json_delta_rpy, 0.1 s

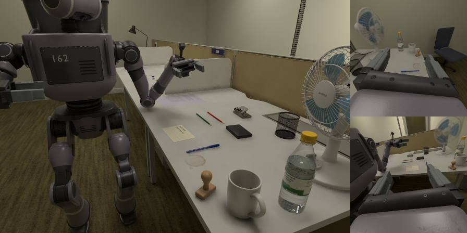R 423 -79 275, -18 98 -7, 98 18 -1, 94. L 312 466 275, 100 -6 -7, -7 -98 -18, 94. Camera 1138 94 436, -87 31 -38, 34 94 -1

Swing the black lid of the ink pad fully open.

{"right": {"position": {"x": 0.0, "y": 0.0, "z": -0.1}}}
